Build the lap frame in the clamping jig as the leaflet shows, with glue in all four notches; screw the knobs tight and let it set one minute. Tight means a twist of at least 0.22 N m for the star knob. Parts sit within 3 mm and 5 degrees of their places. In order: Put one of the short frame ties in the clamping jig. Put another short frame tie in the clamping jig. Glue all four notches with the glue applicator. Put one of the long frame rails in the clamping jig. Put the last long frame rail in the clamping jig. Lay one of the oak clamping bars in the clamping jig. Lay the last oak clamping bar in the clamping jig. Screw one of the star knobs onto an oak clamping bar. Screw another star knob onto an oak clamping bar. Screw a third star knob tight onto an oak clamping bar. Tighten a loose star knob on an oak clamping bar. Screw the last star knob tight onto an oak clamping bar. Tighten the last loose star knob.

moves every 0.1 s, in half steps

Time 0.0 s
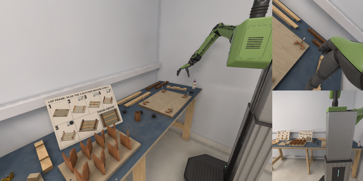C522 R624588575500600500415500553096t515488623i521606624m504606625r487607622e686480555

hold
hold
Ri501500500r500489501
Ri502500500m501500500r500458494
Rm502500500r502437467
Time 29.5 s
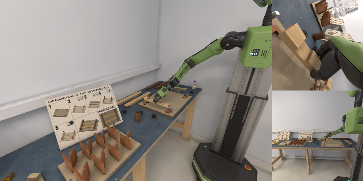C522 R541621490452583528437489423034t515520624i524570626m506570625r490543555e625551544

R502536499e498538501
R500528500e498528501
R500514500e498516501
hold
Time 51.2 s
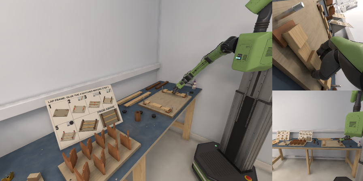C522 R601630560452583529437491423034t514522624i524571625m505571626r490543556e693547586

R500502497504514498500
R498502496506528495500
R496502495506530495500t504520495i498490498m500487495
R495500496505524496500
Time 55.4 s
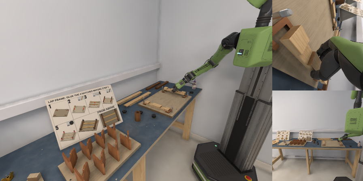C522 R600625561464573558425514436035t515521624i523570625m506571625r490543556e697556575

R500516500e499518502
hold
hold
hold
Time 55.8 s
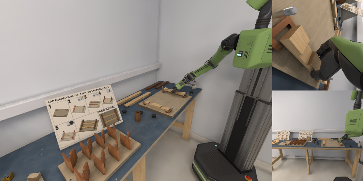C522 R600627561464573558425514436035t515521624i524570625m506571625r490543556e697558575

hold
hold
R500496500498494503500
R500492500495490504500
hold
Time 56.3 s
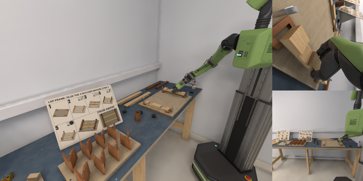C522 R600626561461574555427512433035t515521624i524570625m506571625r490543556e697556577

hold
R501500498
hold
hold
R500506500e499504502
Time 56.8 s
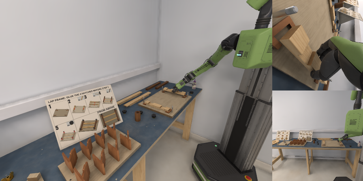C522 R600626561460574555427511432035t515521624i524570625m506571625r490543556e697555578

R500514500e499514502
R500516500e500516500
hold
hold
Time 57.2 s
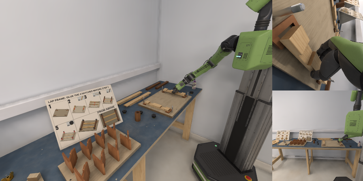C522 R600629561460574555427511432035t515521624i524570625m506571625r490543556e697558578

hold
hold
hold
R500504500
R500506500
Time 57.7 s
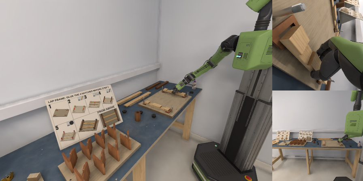C522 R600629561460574555427511432035t515521624i524570625m506571625r490543556e697558577

R502506497
R508502493501498498500
R506502492
R501504496500500500500
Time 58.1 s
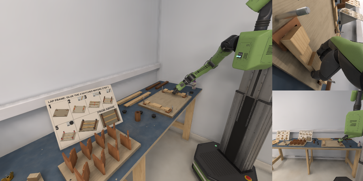C522 R601630560460574555428512432035t514521624i524570625m506571625r490543556e698559577

R498504496
R498500493499500502500t502521496
R496500492
R496500492499500502500
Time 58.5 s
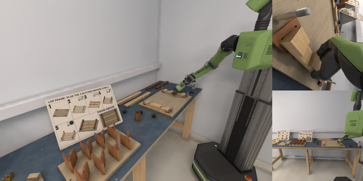C522 R600631559460574555428511432035t513520624i524569625m506571625r490543556e698561575

R496500492498500503500t504523495i499493499
R496500492
R498500496
R498500499496500502500
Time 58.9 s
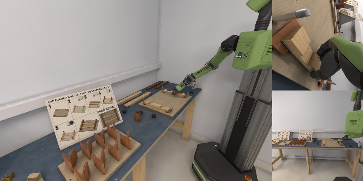C522 R600631559459574554427510432035t514520625i523570625m506571625r490543556e698562574

R499500502493498502500
R499500504490496503500
R501500506490494503500
R502500504493494502500
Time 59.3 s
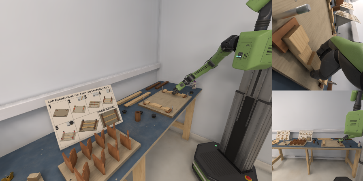C522 R600631560456576548429504429035t516520625i523570625m506571625r490543556e698558577

R502500501496496502500
hold
hold
Rt499522494
hold
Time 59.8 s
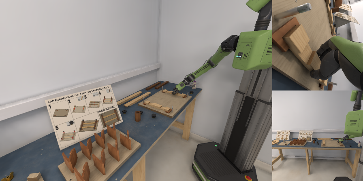C522 R600631560455576546430502429035t516521625i523570625m506571625r490543556e698557578

R500500500
R499500502
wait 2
R500500500500502500500
R501502498498504499500
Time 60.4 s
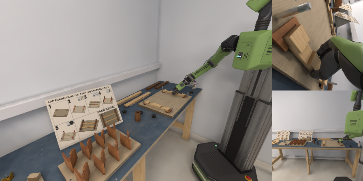C522 R600631560455576547430502429035t516521624i523571625m506571625r490543556e698557578

R500502497498504499500
R500502500
R500504500
R500506500501502498500
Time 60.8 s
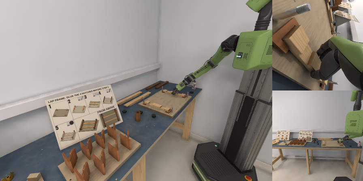C522 R600632559456577547428502430035t515521624i523570625m506571625r490543556e698558577

hold
hold
R502504501t500516497i500494499m500491498
R502502501t500506499i500498499m500497499
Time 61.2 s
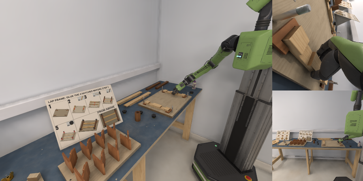C522 R600632559457577547428502431035t514520624i523570625m506571625r490543556e698559577

R502500501t500499500i500501500m500501500
Rt500498500i500502500m500502500
R502498501t500497500i500504501m500503500
Rt500497500i500505501m500504500
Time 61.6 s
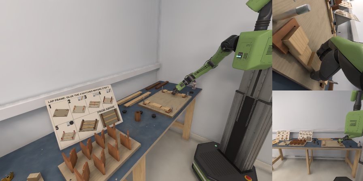C522 R600632559457577547428502431039t514518624i523571625m507573625r490543556e698558577

R500498500t500494500i500509500m500507500r500498504
Rt501496500i501508500r500497506
Rr500498507
Ri501501500r500500505
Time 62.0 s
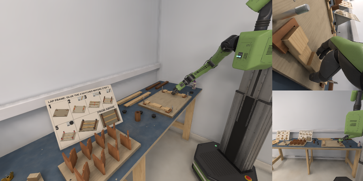C522 R600631560457577547428503431053t515513624i523581626m507580625r490540561e698558577

Rm500501500r500500504
R500490500e500490500
R500472500e500474500
R501456498e499458502
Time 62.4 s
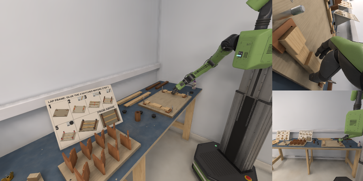C522 R600629560457577547428503431054t515512624i524581626m507581625r490540566e697555577

R501452498e499452504
R500454500e498454503
R500464500e502464497
R500480500e505480494
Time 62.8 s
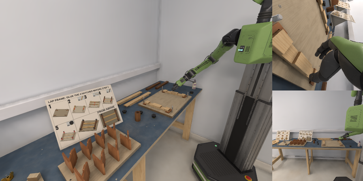C522 R600619560457577547428503431054t515512624i524581626m507581625r490540566e697546578

hold
hold
R502492511510498497500t500499500i500502500m500502500
R502484527520496493500t500494500i500506500m500506500
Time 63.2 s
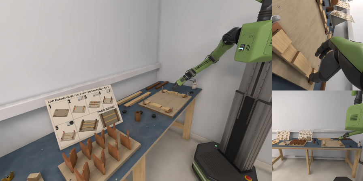C522 R600618560457577548428503431054t515512624i524581626m507581625r490540566e697544578

R506480542531494488500i500506500
R508480556538494486500
R512478567545496484500
R515478574550496480500
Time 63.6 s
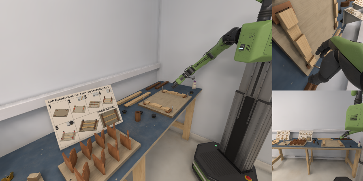C522 R602613573463565566433530433065t515507624i524587626m507587625r490540566e693537583

R518476576550498480500
R521472578548498479500
R524470578548498476500
R524468578548498476500
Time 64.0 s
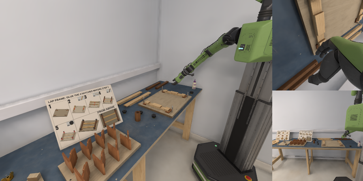C522 R607607590470543585442563448065t515506624i524587626m507587625r490540566e689529588

R524464578548500476500
R525462576546502475500
R524466568541502476500
R521470556533502480500
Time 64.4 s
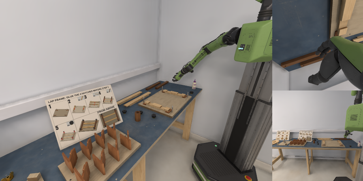C522 R612598606475518595456585472065t515506624i524587626m507587625r490540566e685523590

R512480531520502487500
hold
hold
R500500500
